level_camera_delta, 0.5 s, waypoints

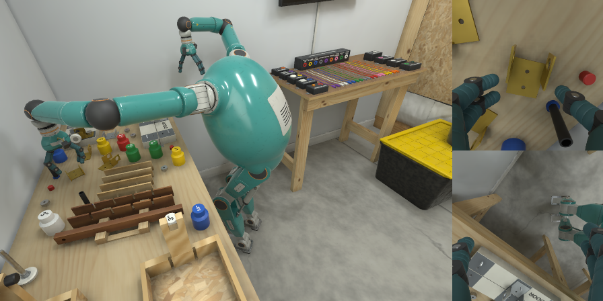R -226 382 1348, -1 100 0, 92 1 -40, 126, tips 0 -75 146, 12 74 147, -12 74 147. L -657 533 723, -1 100 -1, -57 -1 -82, 66, tips 0 42 145, 12 -42 147, -12 -41 147. Base. Camera 1443, -4 57 82, 100 7 0

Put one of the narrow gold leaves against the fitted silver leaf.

R500500500 L500519501500500500498t500500500i500501500m500501500 B500500500
